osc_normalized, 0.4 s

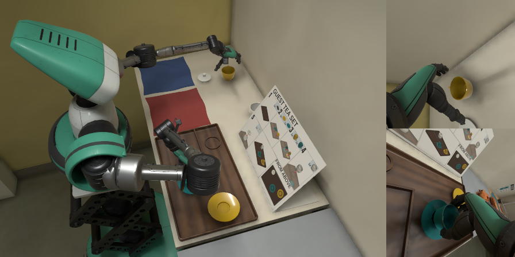R 315 -96 79, -14 -21 -97, 84 -55 0, 66, tips 15 7 125, 21 88 126, 4 88 125, -12 84 122, -28 86 109. L 673 488 97, -5 25 -97, -98 -18 0, 96, tips 15 22 118, 21 -115 119, 4 -115 121, -13 -115 117, -28 -113 96. Base. Camera 193 -795 1142, 13 65 -75, 96 -26 -5

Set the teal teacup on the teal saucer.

[0.003, -0.011, -0.046, 0.000, 0.000, 0.000, -0.06, 0.000, 0.000, 0.000, 0.000, 0.000, 0.000, 0.000, 0.000, 0.000, 0.000, 0.000, 0.000, 0.000, 0.000, 0.000, 0.000, 0.000, 0.000, 0.000, 0.000, 0.000, -1.00, -0.001, -0.029, 0.018, 0.000, 0.044, 0.022, -0.006, 0.042, 0.014, 0.000, 0.046, 0.009, -0.001, 0.034, 0.026, 0.000, 0.000, 0.000]
